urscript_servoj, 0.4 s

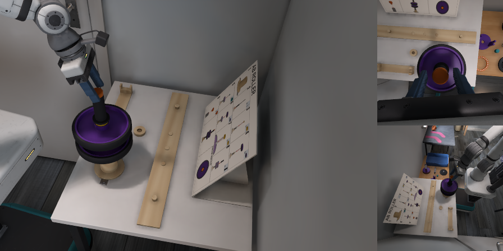R joints -41 -8 132 -12 40 -147, 363 221 346, 31 9 -95, 28 -96 0, 50. Torso joints 479. Camera 729 -376 952, -13 67 -73, 96 26 7
servoj([-0.7096, -0.1480, 2.3059, -0.2101, 0.6895, -2.5721])
rq_move(140)
set_torso([0.479])

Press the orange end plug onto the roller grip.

servoj([-0.7635, -0.2963, 2.2874, -0.1969, 0.8618, -2.5542])
rq_move(84)
